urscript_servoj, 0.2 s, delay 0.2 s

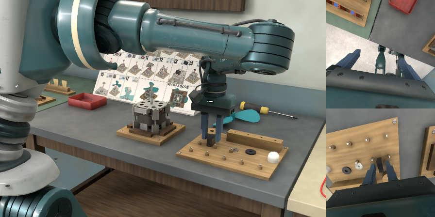R joints 38 84 -58 118 -104 75 42, 335 -388 37, -1 0 -100, 13 99 0, 28. L joints 106 58 -86 132 -72 97 -105, 320 200 245, 0 0 -100, 0 -100 0, 110. Torso joints 384. Base. Camera -601 -594 435, 89 33 -32, 35 -93 1
servoj([0.6673, 1.4677, -1.0166, 2.0655, -1.8115, 1.3146, 0.7346]) # right
rq_move(190) # right
servoj([1.8465, 1.0147, -1.5074, 2.2964, -1.2627, 1.6938, -1.8360]) # left
rq_move(0) # left
set_torso([0.384])
set_base([0.000, 0.000, 0.0000])

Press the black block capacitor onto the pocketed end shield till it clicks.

rq_move(255) # right
